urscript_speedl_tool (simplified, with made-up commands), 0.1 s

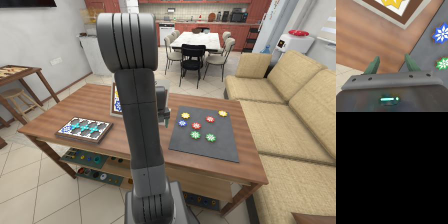R -49 554 525, -1 100 0, 96 1 28, 71. Base. Camera 633, 0 64 77, 100 0 0

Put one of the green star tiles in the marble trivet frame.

speedl(in_tool([-0.081, 0.226, -0.008, 0.00, 0.00, -0.07]), a=5)
rq_move(90)
set_base([0.000, 0.000, 0.00])
